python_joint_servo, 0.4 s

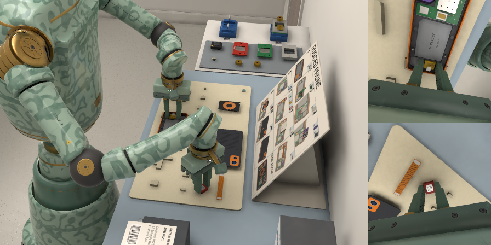R joints 49 33 -35 88 100 -137 -59, 521 -275 23, 0 0 -100, -63 -77 0, 21. L joints 57 14 -67 106 107 -139 -139, 389 22 23, 0 0 -100, -100 0 0, 26. Torso joints 330. Base. Camera 612 -1141 924, -12 77 -62, 99 16 0
right.servo_j([0.862, 0.569, -0.615, 1.542, 1.750, -2.389, -1.037])
right.gripper.move(0.021)
left.servo_j([0.990, 0.241, -1.177, 1.851, 1.862, -2.428, -2.422])
left.gripper.move(0.026)
torso.move(0.330)
base.move(0.000, 0.000, 0.000)

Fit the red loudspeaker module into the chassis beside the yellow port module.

right.servo_j([0.860, 0.569, -0.612, 1.544, 1.746, -2.385, -1.041])
right.gripper.move(0.017)
left.servo_j([1.013, 0.243, -1.184, 1.857, 1.890, -2.431, -2.404])
left.gripper.move(0.000)
